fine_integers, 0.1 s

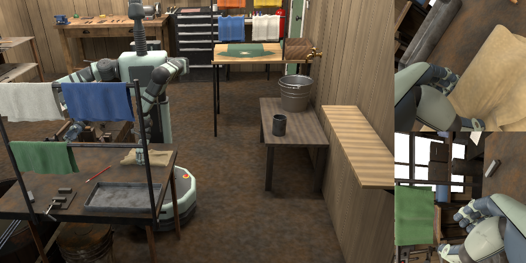R 507 -313 949, 80 39 45, 59 -54 -59, 39, tips 13 14 104, 18 65 105, 3 66 105, -11 66 102. L 440 1 732, 1 1 -100, -98 19 -1, 49, tips 11 -6 104, 18 -68 105, 4 -67 105, -11 -66 102. Base. Camera 1969 364 1724, -88 -3 -47, -1 100 -4
50739,-31323,94868,-12747,1738,-17317,3928,1263,1376,10413,1803,6545,10541,329,6583,10547,-1087,6599,10227,43998,84,73192,-19966,24142,3,4907,1096,-577,10407,1794,-6762,10541,361,-6725,10474,-1100,-6569,10241,0,0,0

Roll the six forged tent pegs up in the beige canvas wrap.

50823,-31327,94834,-12758,1745,-17312,3963,1250,1377,10414,1796,6481,10543,331,6594,10545,-1084,6620,10229,43482,349,72326,-19944,24123,48,3149,1396,-2677,10207,1694,-5662,10341,361,-6225,10374,-1096,-6173,10231,-1,5,2
